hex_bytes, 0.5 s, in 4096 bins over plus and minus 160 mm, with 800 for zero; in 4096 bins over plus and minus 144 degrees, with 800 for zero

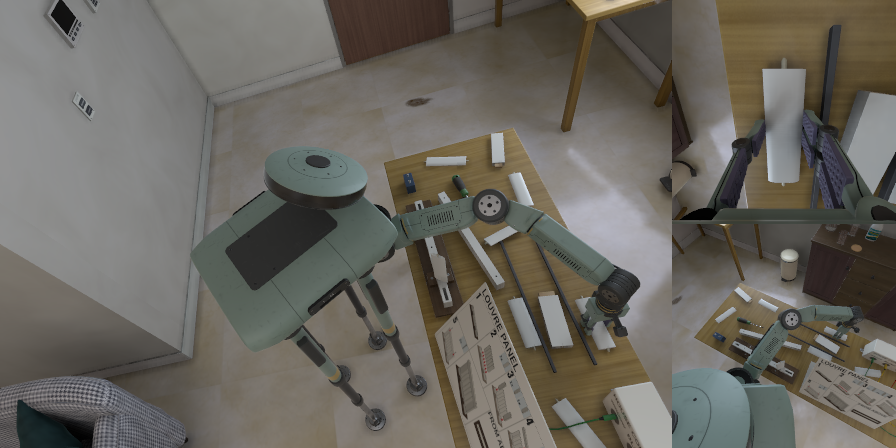R 427 1352 485, 0 100 0, -99 0 -11, 45. Base. Camera 2170, -21 79 58, 97 26 0

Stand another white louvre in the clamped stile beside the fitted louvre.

7AE8416A57DC804823C048047FF800
